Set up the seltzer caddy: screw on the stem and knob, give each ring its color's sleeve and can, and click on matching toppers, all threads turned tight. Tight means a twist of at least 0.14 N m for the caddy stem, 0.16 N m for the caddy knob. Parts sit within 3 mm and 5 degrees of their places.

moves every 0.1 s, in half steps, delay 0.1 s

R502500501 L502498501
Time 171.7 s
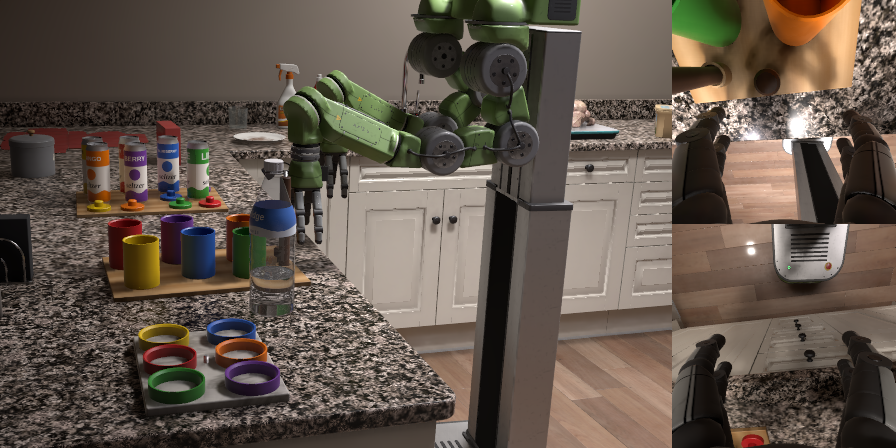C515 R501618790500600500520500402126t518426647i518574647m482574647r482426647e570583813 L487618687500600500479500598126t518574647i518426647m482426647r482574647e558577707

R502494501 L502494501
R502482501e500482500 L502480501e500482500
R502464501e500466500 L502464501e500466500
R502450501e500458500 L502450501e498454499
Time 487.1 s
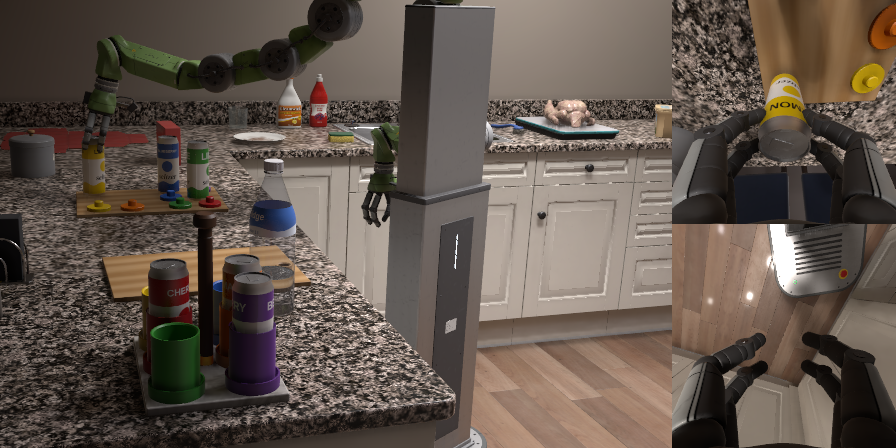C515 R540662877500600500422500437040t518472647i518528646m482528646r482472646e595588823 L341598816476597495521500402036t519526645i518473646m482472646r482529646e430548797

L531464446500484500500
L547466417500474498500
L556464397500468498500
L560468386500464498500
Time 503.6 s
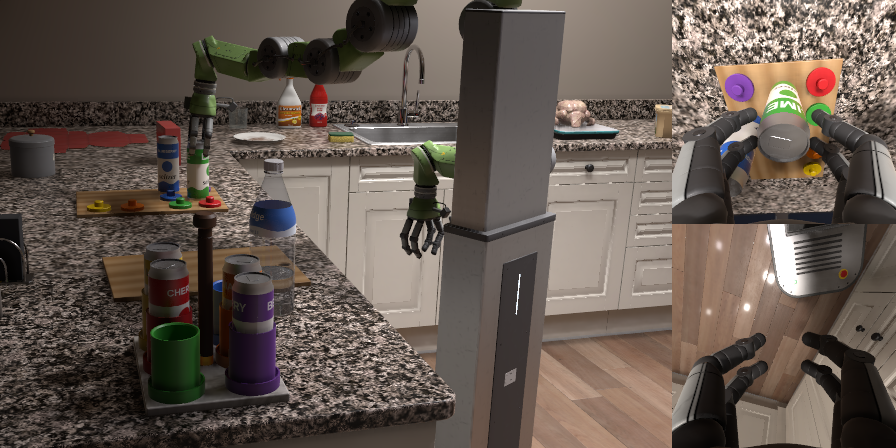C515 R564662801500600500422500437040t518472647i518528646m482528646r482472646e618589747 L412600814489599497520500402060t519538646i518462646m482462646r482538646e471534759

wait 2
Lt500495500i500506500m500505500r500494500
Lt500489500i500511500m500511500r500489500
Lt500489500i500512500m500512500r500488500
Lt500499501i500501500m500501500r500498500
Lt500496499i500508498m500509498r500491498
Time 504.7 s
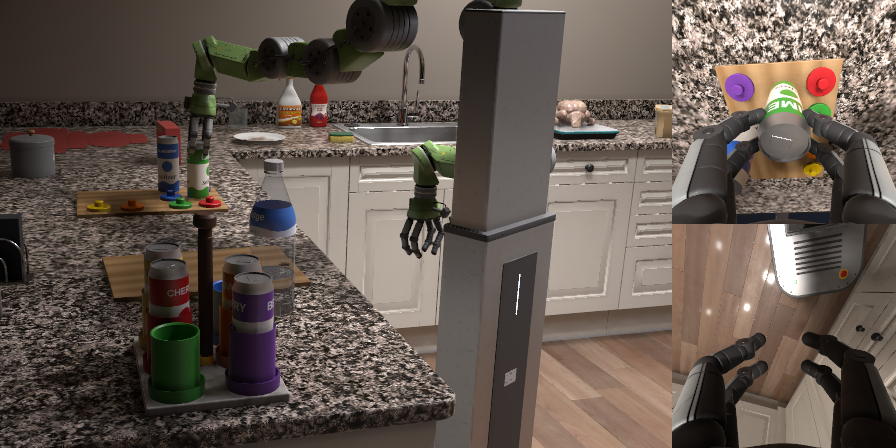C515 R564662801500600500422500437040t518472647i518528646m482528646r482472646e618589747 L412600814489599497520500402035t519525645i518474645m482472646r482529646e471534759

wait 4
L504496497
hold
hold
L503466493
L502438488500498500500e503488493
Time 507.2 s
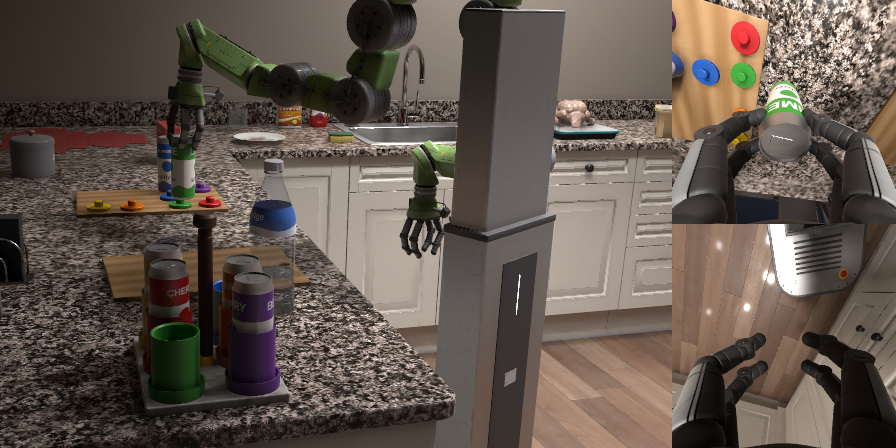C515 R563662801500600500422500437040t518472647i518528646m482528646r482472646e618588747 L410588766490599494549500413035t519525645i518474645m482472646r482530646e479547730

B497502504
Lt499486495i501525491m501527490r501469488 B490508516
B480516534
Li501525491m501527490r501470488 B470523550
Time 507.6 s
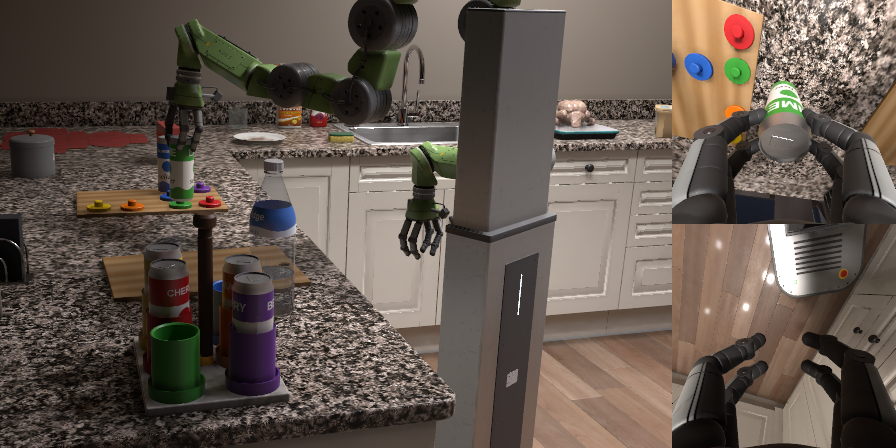C515 R561663797500600500425500433040t518472647i518528646m482528646r482472646e618588744 L409588756490599493553499415035t519525645i518474645m482472646r482529646e480547720

Li501525491m501527490r501470489 B462528562
B458531568
Li501525491m501527490r501471489 B458530568
L504496504i501525491m501527490r501471489 B461528562
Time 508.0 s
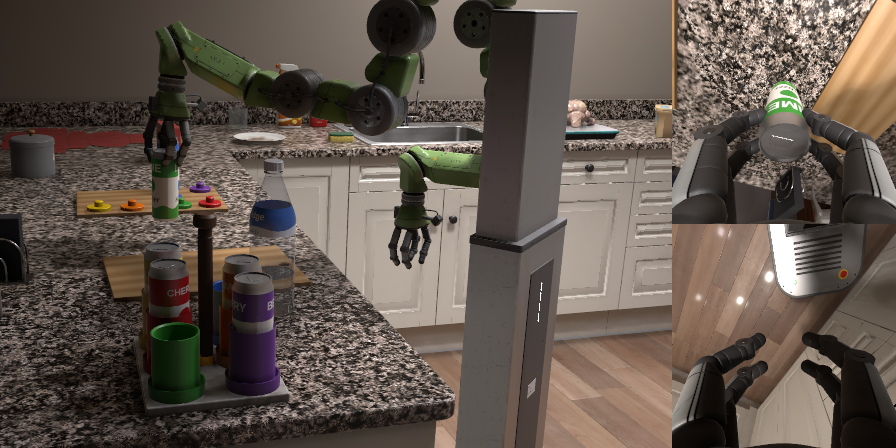C515 R552662774500600501437501422040t518472647i518528646m482528646r482472646e618588735 L409588707491599492566500425035t519525645i518474645m482472646r482529646e484547692

Li501525491m501527490r501470489 B468523552
Li501525491m501527490r501470489 B478517538
Li501525491m501527490r501470489 B488508521
Li501525491m501527490r501470489
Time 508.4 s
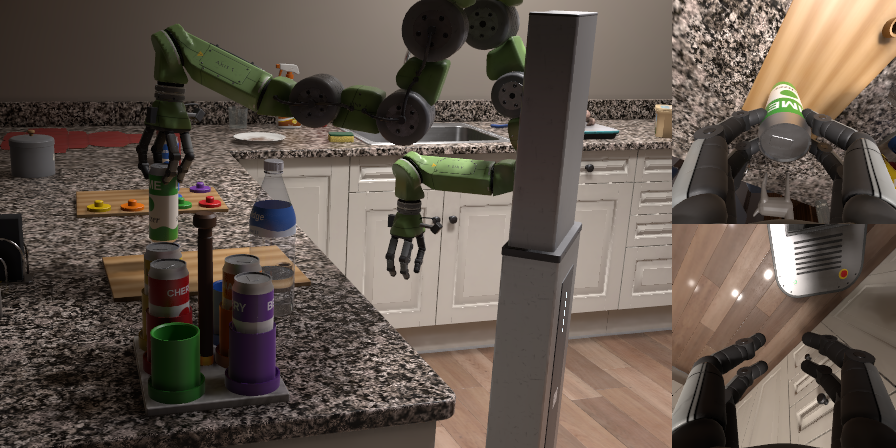C515 R549662756500600501449501414040t518472647i518528646m482528646r482472646e617588725 L417588670492599492576501435035t519525645i518474645m482472646r482529646e493547662

Li501525491m501527490r501470489
Lt499486496i501525491m501527490r501470489
Li501525491m501527490r501470489
Li502525492m502527491r502470489
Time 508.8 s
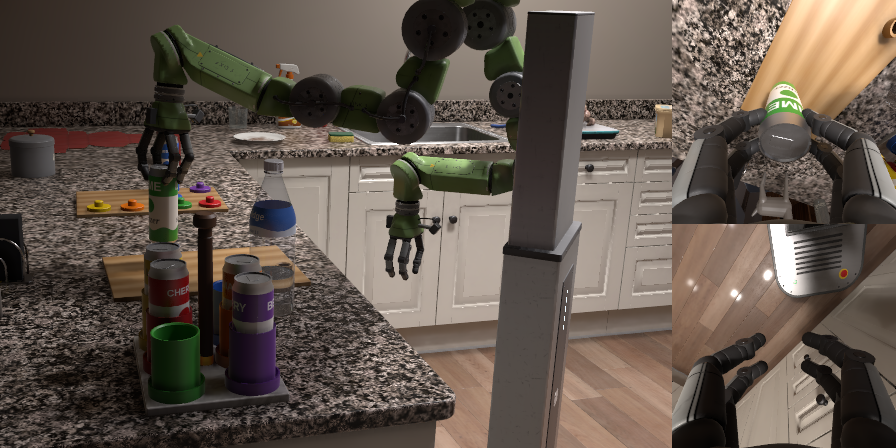C515 R548663757500600500449500414040t518472647i518528646m482528646r482472646e618588725 L416589672493599491576500435035t519525645i518474645m482472646r482529646e494547660

L508494491i502525491m502527490r502470489
Li502525491m502527490r502470489
Li502525491m502527490r502470489
Li502525491m502527490r502470489
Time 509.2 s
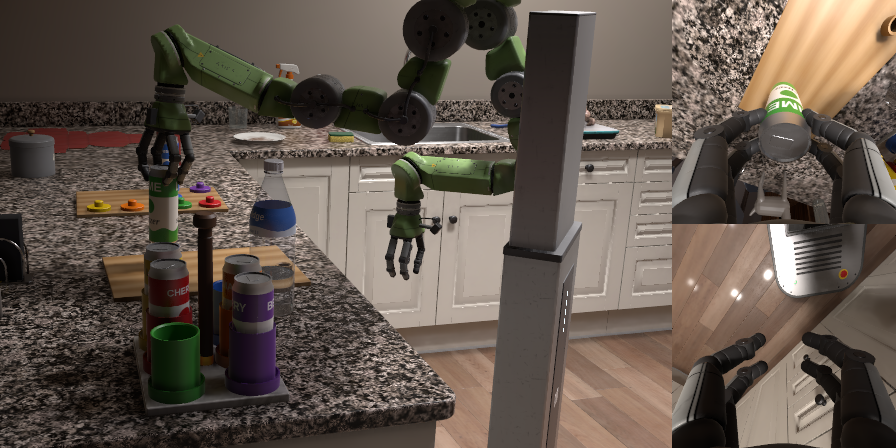C515 R548662756500600501449500414040t518472647i518528646m482528646r482472646e618588725 L417588670492599491576500435035t519525645i518474646m482472646r482529646e494547660

Li502525491m502527490r502470489
L504492499i502525491m502527490r502470489
L510474481500496500500i502525491m502527490r502470489
L515454462500490500500i502525491m502527490r502470489
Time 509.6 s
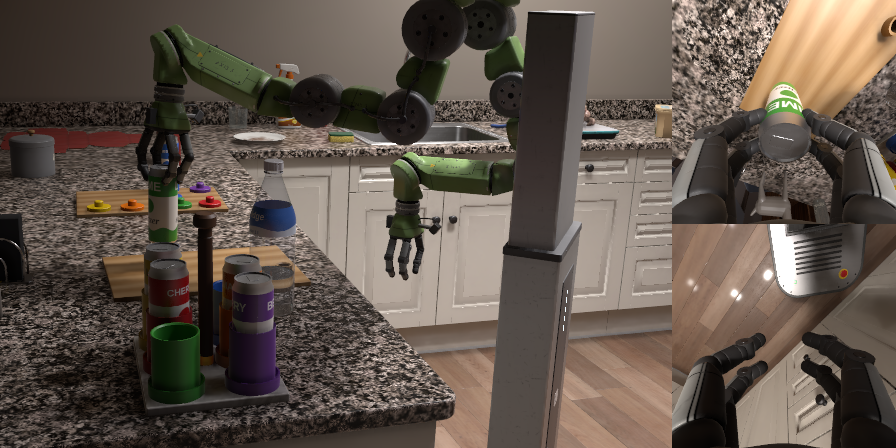C515 R548663757500600500449500414040t518472647i518528646m482528646r482472646e618588725 L417587669493599491577500436035t519525645i518474646m482472646r482529646e494546660

L517434434500482502500i502525491m502527490r502470489
L515426409498478502500i502525491m502527490r502470489
L509424392498472502500i502525491m502527490r502470489
L502428384498470502500i502525491m502527491r502470489
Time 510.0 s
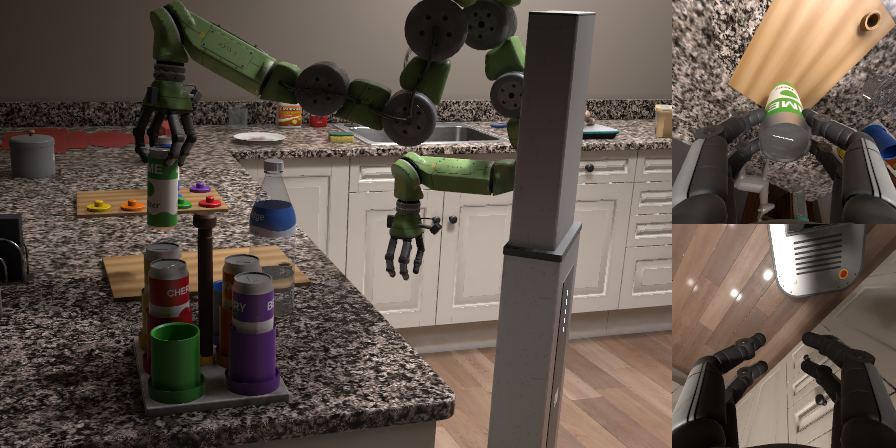C515 R548662756500600500449500414040t518472647i518528646m482528646r482472646e618588725 L419573652493599489586501449035t519525645i518474646m482472646r482529646e496538653

L496436381496468501500i502525491m502527491r502470489
L495442377494468501500i502525491m502527491r502470489
L498448373494468501500i502525491m502527491r502470489
L502450374496468501500i502525491m502527491r502470489
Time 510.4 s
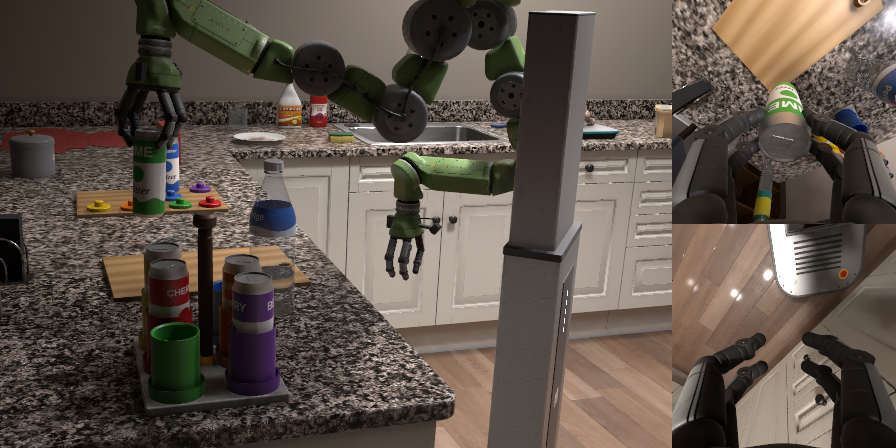C515 R548662756500600500449500414040t518472647i518528646m482528646r482472646e618588725 L418561626496599485595500470035t519525645i518474646m482472646r482529646e492528643

L506454373496468501500i502525491m502527491r502470489
L510456372496470501500i502525491m502527491r502470489e482472444
L516458373496470501500i502525491m502527491r502470489e479480441
L520458374496470501500i502525491m502527491r502470489
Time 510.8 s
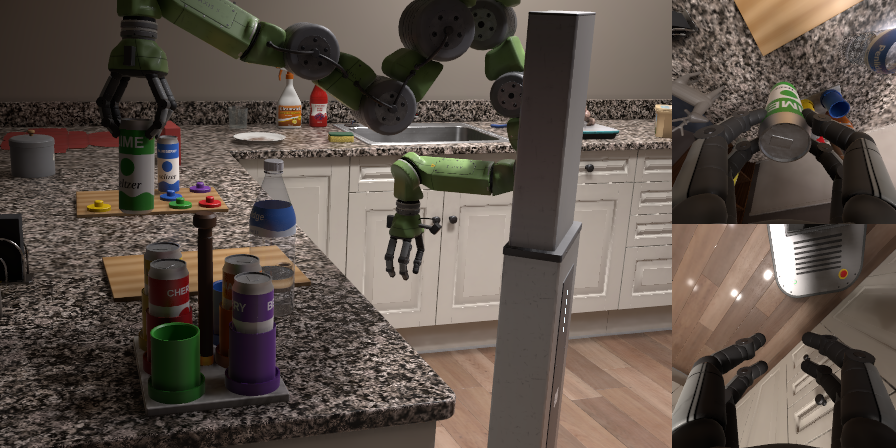C515 R548662756500600500449500414040t518472647i518528646m482528646r482472646e618588725 L419554602499599483599499489035t519525645i518474646m482472646r482529646e489522634

L526460373498470502500i502525491m502527491r502470489
L534462374498470502500i502525491m502527491r502470489e493472431
L540464375500470502500i502525491m502527491r502470489e493478429
Re500500502 L546464376500470502500i502525491m502527491r502470489e499470429
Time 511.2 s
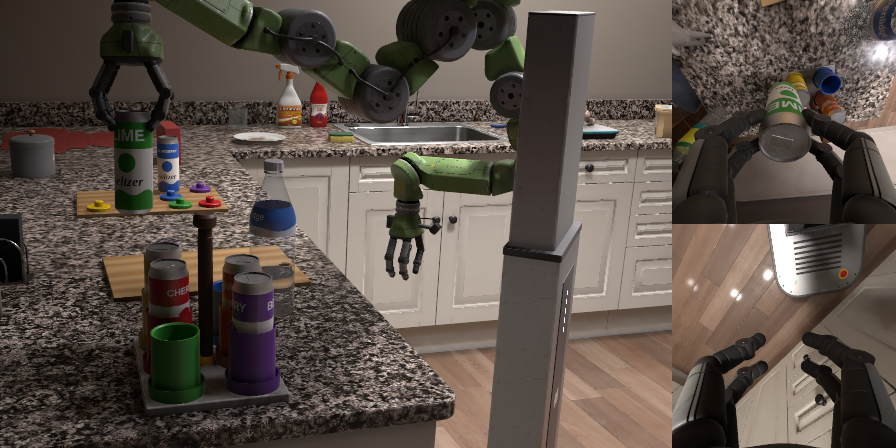C515 R548662756500600500449500414040t518472647i518528646m482528646r482472646e618588725 L424547574503598482599499512035t519525645i518474646m482472646r482529646e486515620

L552464380502470502500i502525491m502527491r502470489e506464428
Re500498502 L555468382502472502500i502525491m502527491r502470489e510460427
Re500502502 L561470381502472502500i502525491m502527491r502470489e516460426
Re500506502 L564480388502472502500i502525491m502527491r502470489e518466428
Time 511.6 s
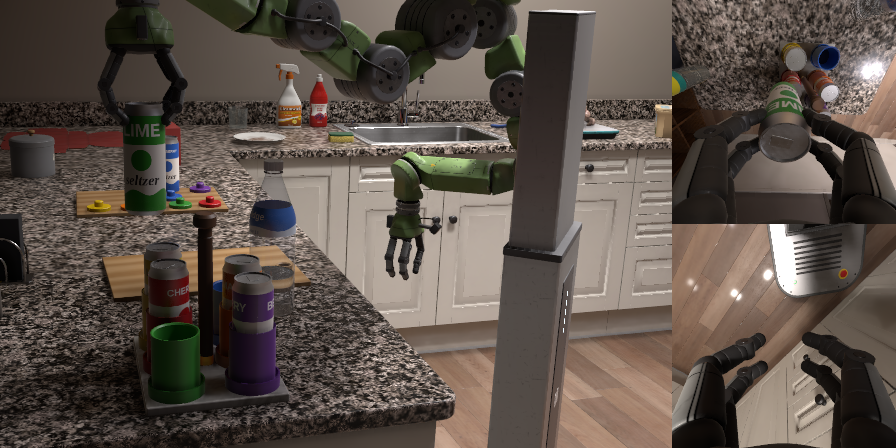C515 R548662756500600500449500414040t518472647i518528646m482528646r482472646e618587725 L434541548506599486595499533035t519525645i518474646m482472646r482529646e487507604

L557494405502476502500i502525491m502527491r502470489e518484436
Re500496502 L547520425502482502500i502525491m502527491r502470489e516506450
L532564449502486502500i502525491m502527491r502470489e515540466
Re502506502 L522600468502490502500i502525491m502527491r502470489e512570478
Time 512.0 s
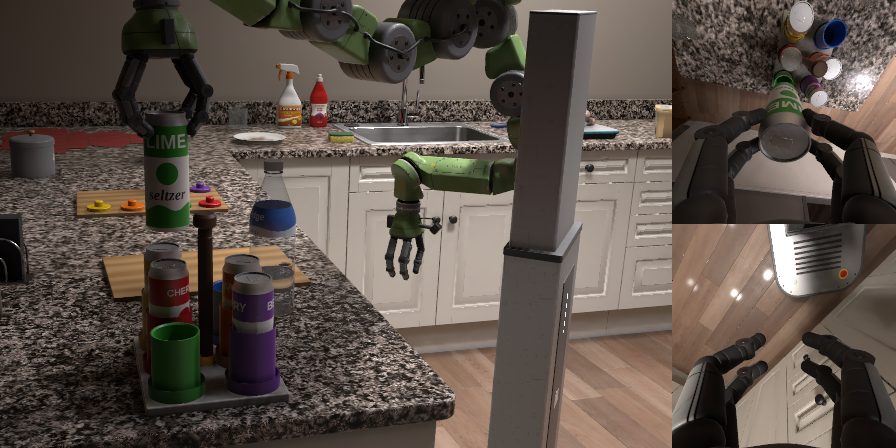C515 R548662756500600500449500414040t518472647i518528646m482528646r482472646e618588725 L446545528507599490587499549035t519525645i518474646m482472646r482529646e492505589

L511618484502494502500i502525491m502527491r502470489
L505616495500496502500i502525491m502527491r502470489
L502596500500496502500i503525491m503527491r502470489
L503564505i503525491m503527491r503470489
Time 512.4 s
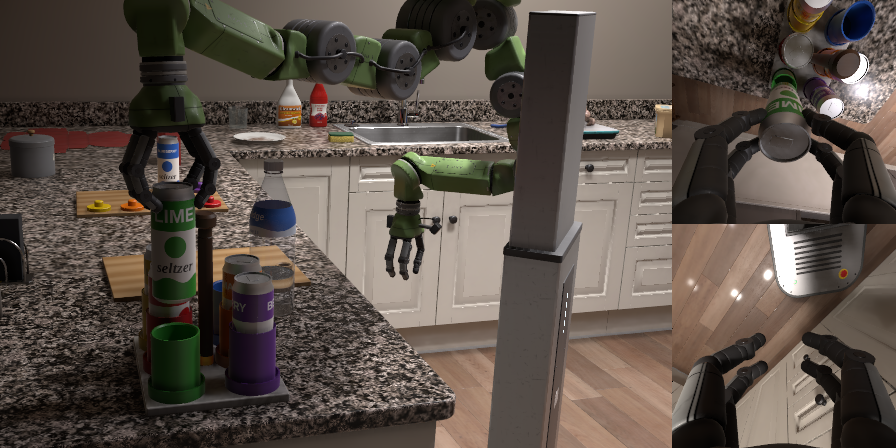C515 R548662756500600500449500414040t518472647i518528646m482528646r482472646e618588725 L447567525506599491585499552035t519525645i518474646m482472646r482529646e493519588

L503528505i503525491m503527491r503470489
Li503525491m503527491r503470489
Li503525491m503527491r503470489
Lt498486496i503525491m503527491r503470489
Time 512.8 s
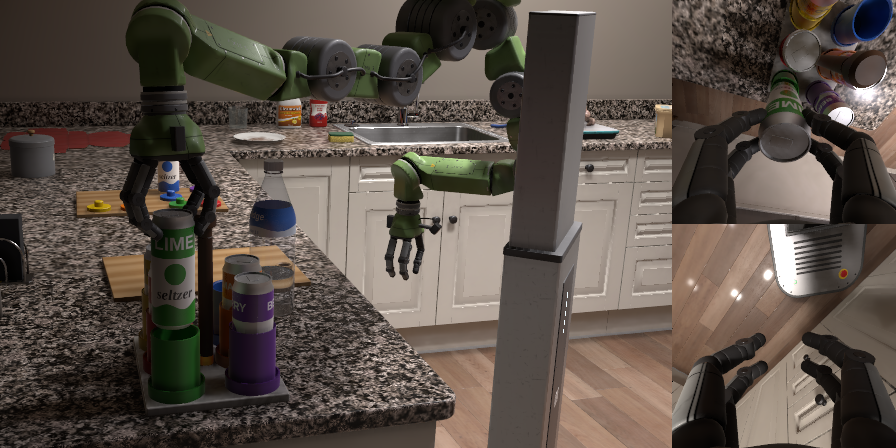C515 R548662756500600500449500414040t518472647i518528646m482528646r482472646e618588725 L447573525506599491585500553035t519525645i518474646m482472646r482529646e494525588

Li503525491m503527491r503470489
Li503525491m503527491r503470489
L503496505t499486495i503525491m503527490r503470488
Li503525491m503527490r503470488
Li503525491m503527490r503470488
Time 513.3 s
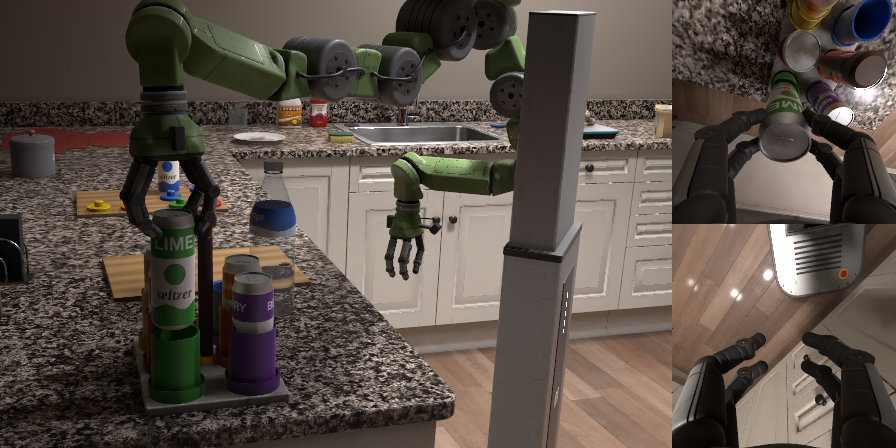C515 R548662756500600500449500414040t518472647i518528646m482528646r482472646e618588725 L447574525506599491585500553035t519526646i518474646m482472646r482529646e494525589

L505494505i503525491m503527490r503470488
Li503525491m503527491r503470489
Li503525491m503527491r503470489
L504508501500500498500i503525491m503527491r503470489
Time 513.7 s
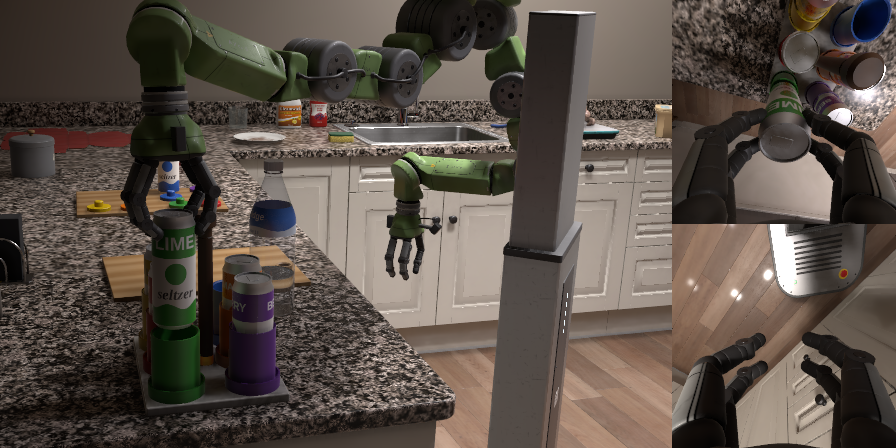C515 R548662756500600500449500414040t518472647i518528646m482528646r482472646e618588725 L447574526506599491585500553035t519525646i518474646m482472646r482529646e494526589

L504534499502500498500i503525491m503527491r503470489
L504556499502500498500i503525491m503527491r503470489
L504570501i503525491m503527491r503470489
L504572503500500500500i503525491m503527491r503470489
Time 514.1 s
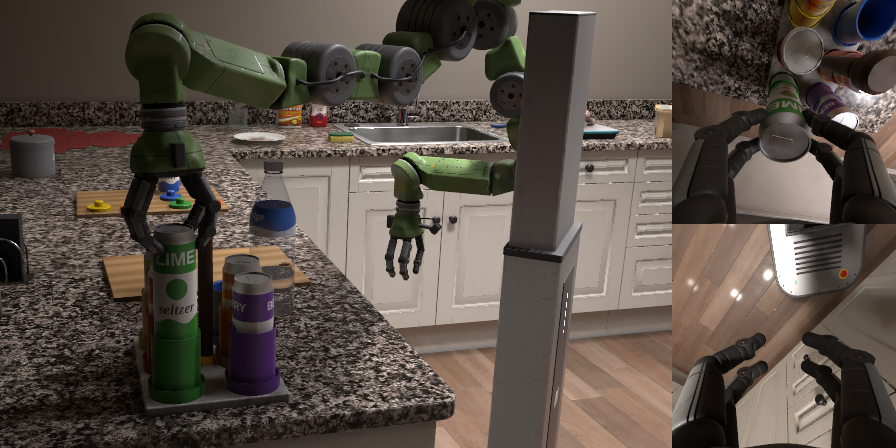C515 R548662756500600500449500414040t518472647i518528646m482528646r482472646e618588725 L447583525507599492585498553035t519525646i518474646m482472646r482529646e494530588

L503566505i503525491m503527491r503470489
L504550503i503525491m503527491r503470489
L504536503i503525491m503527490r503470488
L504516503i503525491m503527490r503470488
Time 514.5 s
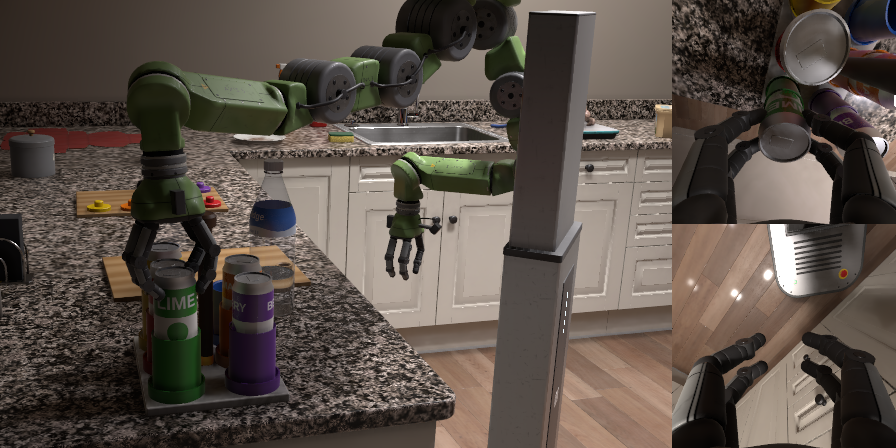C515 R548662756500600500449500414040t518472647i518528646m482528646r482472646e618588725 L447596525507599493585498553035t519525646i518474646m482472646r482529646e494534589

L504502503i503525491m503527491r503470489
Li503525491m503527491r503470489
Li503525491m503527491r503470489
Li502524491m502526491r502471489
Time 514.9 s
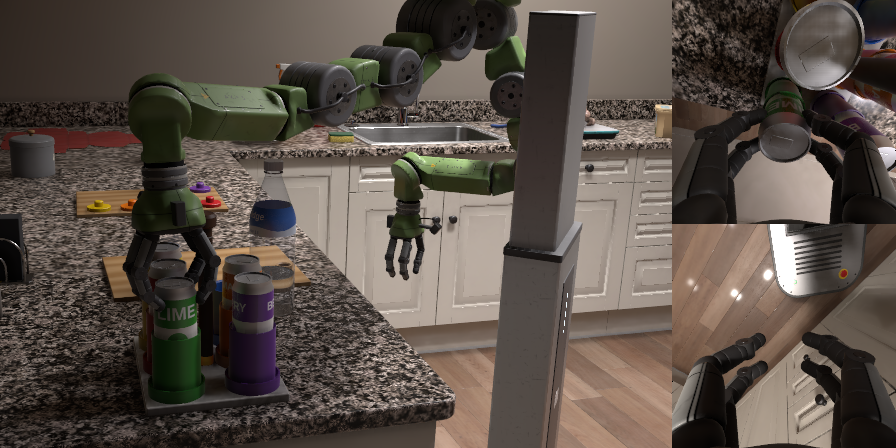C515 R548662756500600500449500414040t518472647i518528646m482528646r482472646e618588725 L447598525507599492585498553036t519526646i518474646m482472646r482530646e494535589

L504500503t500494498i501512497m501513497r501486496
Lt500501500i500500501m500500501r500500501
Li500499500m500499500r500501500
Lt500501500i500498500m500498500r500501500
Lt500502500i500498500m500498500
Lt500503500i500497500m500498500r500502500
Lt499510500i500491500m500492500r500508500
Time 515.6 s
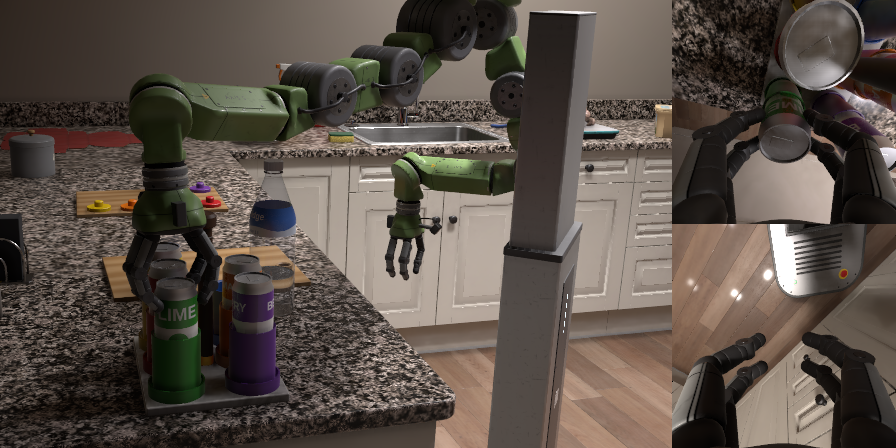C515 R548662756500600500449500414040t518472647i518528646m482528646r482472646e618588725 L448598525507599492585498553041t519528646i518472646m482469646r482532647e494535589

Lt500508501r500508500
Lt500506501m500495500r500504500
hold
Lr500499500
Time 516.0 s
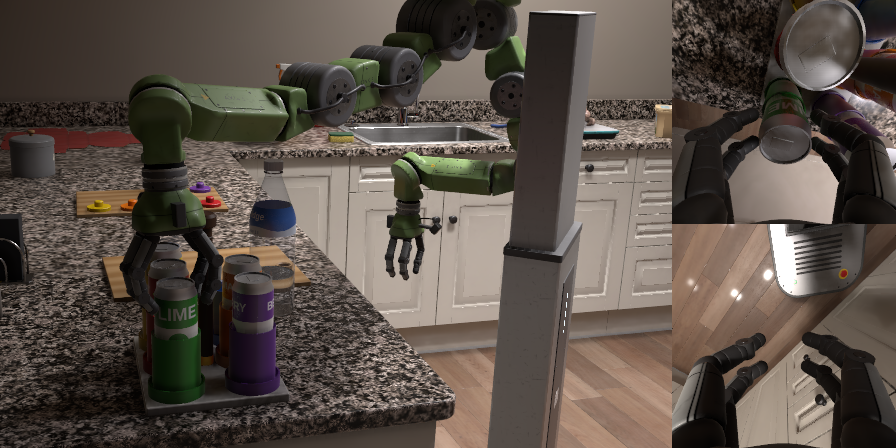C515 R548662756500600500449500414040t518472647i518528646m482528646r482472646e618588725 L448598525507599492585498553059t519538647i518463646m482462646r482539647e494535589

hold
L502478502
L502448502500502500500i500499501e500486498
L501414506500506500500e496478497
Re498500502 L498388512500512500500e494460501
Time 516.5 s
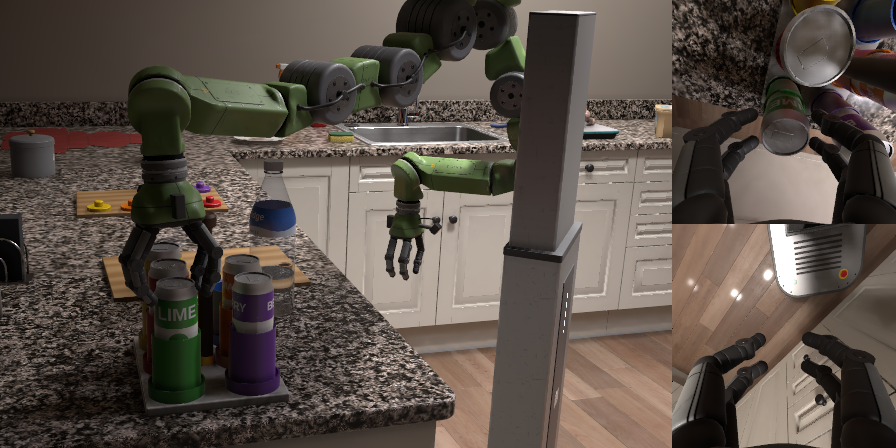C515 R548662756500600500449500414040t518472647i518528646m482528646r482472646e618588725 L447594525507599492585498552059t519538647i518462646m482462646r482539647e494534589

L487374524498520500500
L478372539498524500500
L466390561500528498500
L453410585502534498500
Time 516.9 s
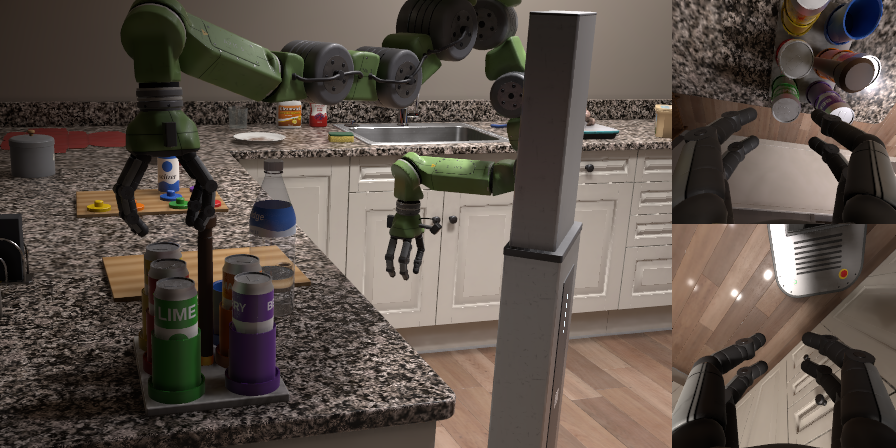C515 R548662756500600500449500414040t518472647i518528646m482528646r482472646e618588725 L444567531505599490592499539060t519538647i518462647m482462646r482539647e491522592

L447438604502538500500
L445460616502540500500
L450478625502542498500
L457490630502542498500
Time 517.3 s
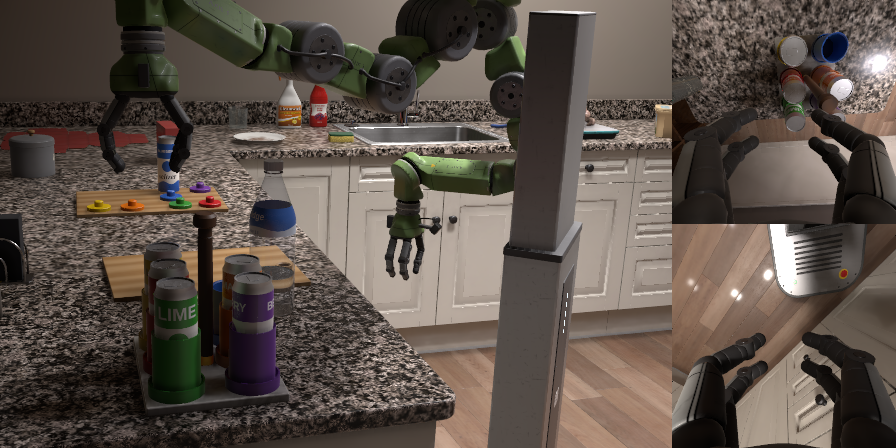C515 R548662756500600500449500414040t518472647i518528646m482528646r482472646e618588725 L434555549503599489599499516060t519538647i518462647m482462646r482539647e488520602

L464498634502542500500
L472500635502542500500
L478504636502544498500
L484506635502544498500
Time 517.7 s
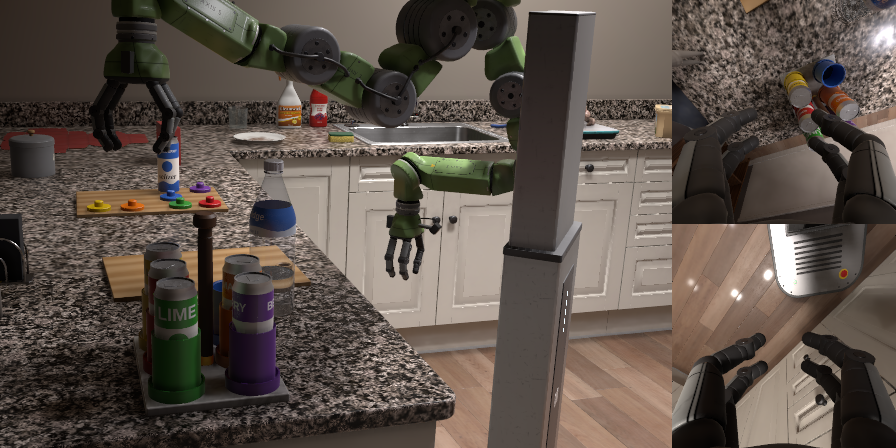C515 R548662756500600500449500414040t518472647i518528646m482528646r482472646e618588725 L425554576499599488599499485060t519538647i518462647m482462646r482539647e488522617

L486510638502544500500
L490512637502544500500
L492512637502546498500
L494512637500546498500
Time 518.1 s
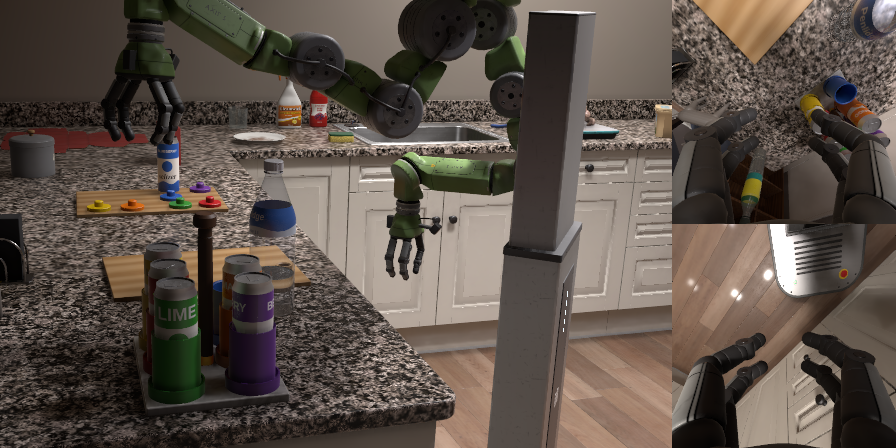C515 R548662756500600500449500414040t518472647i518528646m482528646r482472646e618588725 L421556604495599489589499455060t519538647i518462647m482462646r482539647e491526632

L494514637500546500500
L494516635500546502500
L493516633500546502500
L491516633500546502500
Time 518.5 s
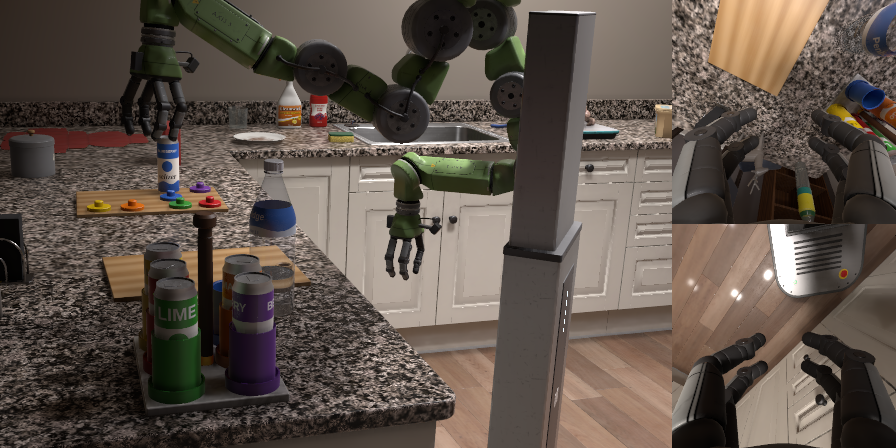C515 R548662756500600500449500414040t518472647i518528646m482528646r482472646e618588725 L419559632492599490570499428060t519538647i518462647m482462646r482539647e494530644

L491516633500546502500e500512553
L491516633499546504500e502508553
L491516633501546504500e500506551
L491518633501546504500e498510553
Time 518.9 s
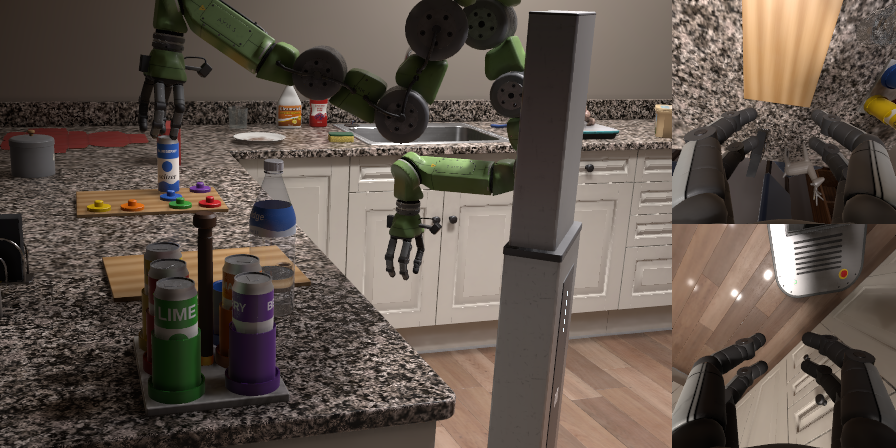C515 R548662756500600500449500414040t518472647i518528646m482528646r482472646e618588725 L417563660487599492542498409060t519538647i518462647m482462646r482539647e494533656

Re500502500 L493518631501544506500e492516553
Re500498500 L493522631501542506500e489522555
L494522629501542506500
L496524629501542506500
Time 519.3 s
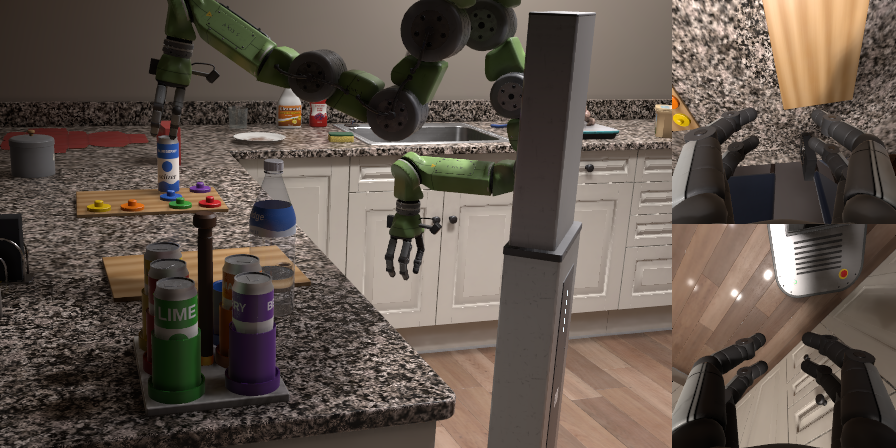C515 R548662757500600500449500414040t518472647i518528646m482528646r482472646e618588725 L414568692482598498507499400060t519538647i518462647m482462646r482539647e492537670

L497524630503540507500
L497526630503540507500
L498530628503538505500
L500532628503538505500
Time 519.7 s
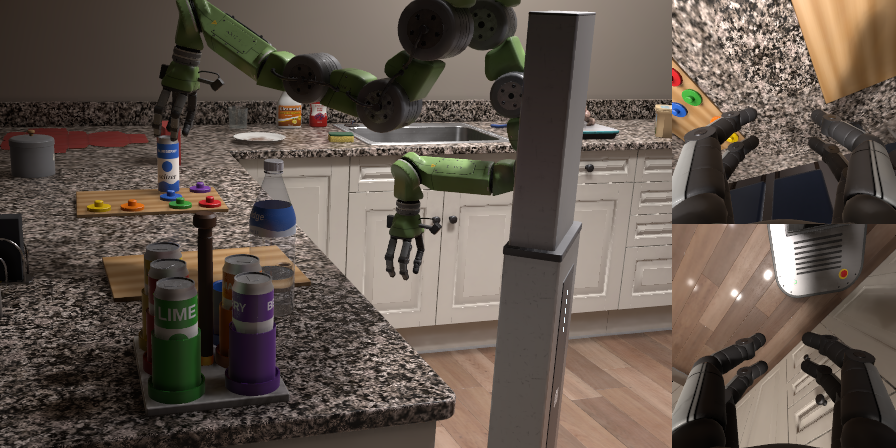C515 R548662757500600500449500414040t518472647i518528646m482528646r482472646e618588725 L413573716479598503481499402060t519538647i518462647m482462646r482539647e490538680

L501532622503534505500
L502532618503528505500
L502530598504518503500
L503524572504512503500
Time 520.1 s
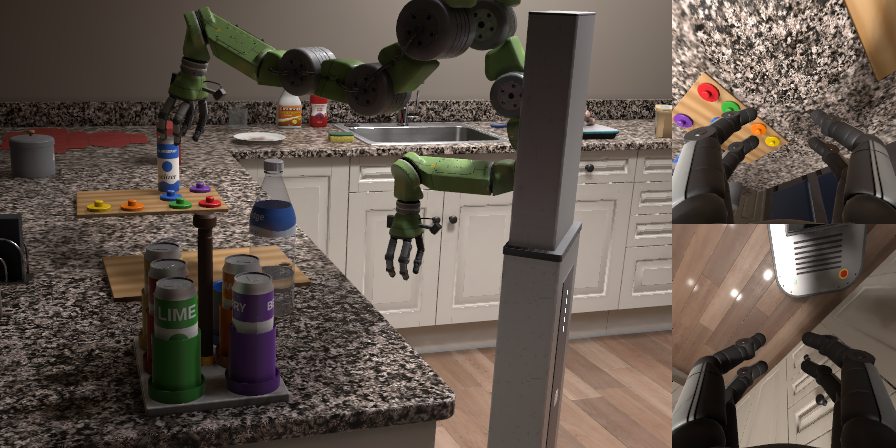C515 R548662757500600500449500414040t518472647i518528646m482528646r482472646e618588725 L413580743478597509458499409060t519538647i518462647m482462646r482539647e488535692

L501516539
L500506510
L501500496502500500500
L501498494
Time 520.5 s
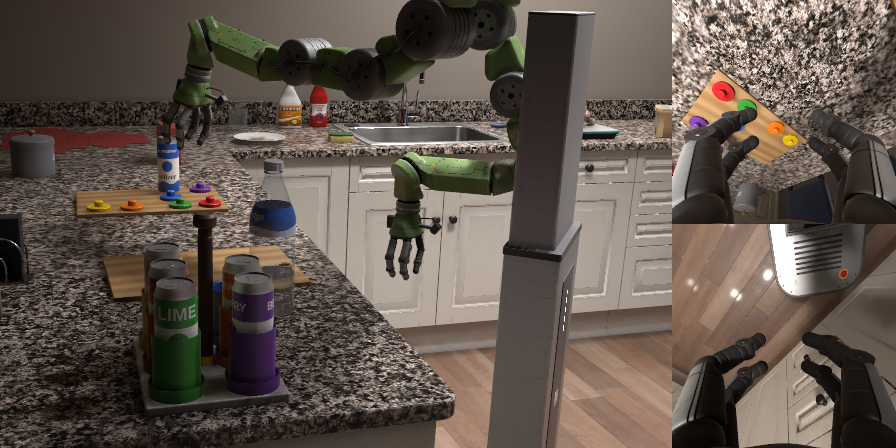C515 R548663757500600500449500414040t518472647i518528646m482528646r482472646e618588725 L413584754478597511453500412060t519538647i518462647m482462646r482539647e486532698

hold
hold
B502498500
B507492500
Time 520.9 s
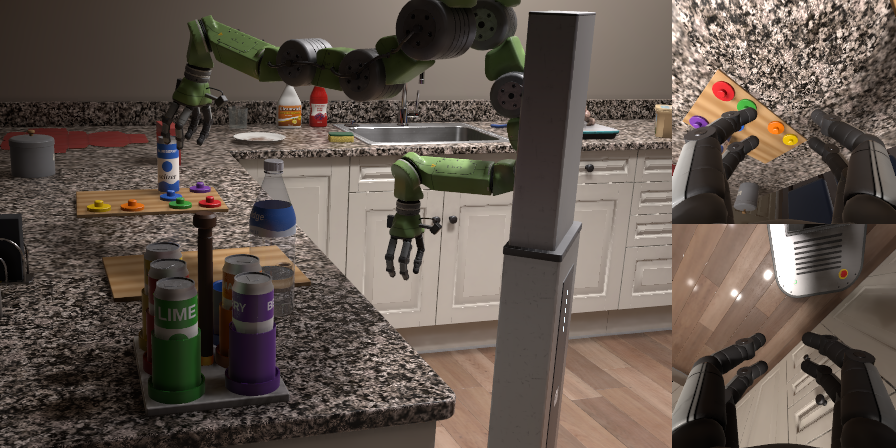C515 R548662757500600500449500414040t518472647i518528646m482528646r482472646e618588725 L413584754478597512453500412060t519538647i518462647m482462646r482539647e486532698

B515483500
B524473501
B531465501
B536459501
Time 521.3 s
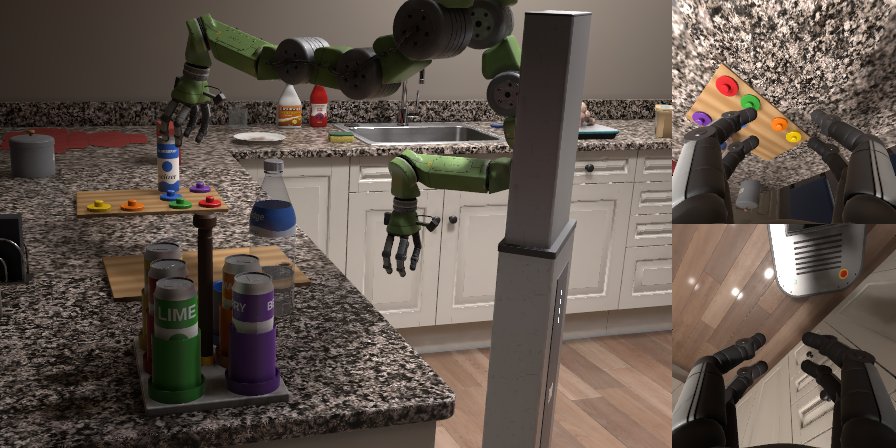C515 R546662763500600501449501414040t518472647i518528646m482528646r482472646e615588733 L411583759478597513453501412060t519538647i518462647m482462646r482539647e484532706

B540454500
B543451500
B544449501
B544449501
